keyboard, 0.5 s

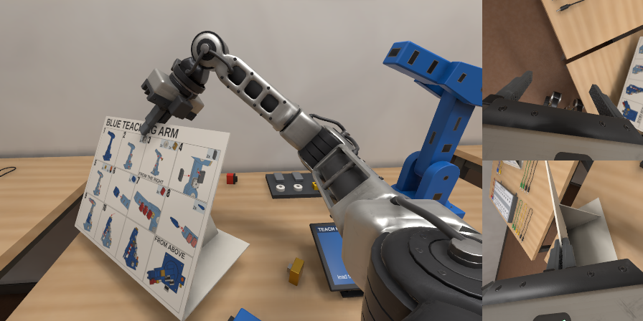R -201 135 447, -70 72 0, 52 51 68, 3. L -406 134 -1, -26 95 17, 54 -1 84, 110. Base. Head -50 25. Camera 445, 0 42 91, 100 0 0

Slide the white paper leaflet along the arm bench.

R> a45 f1 s49 i1 e27 l2 x3
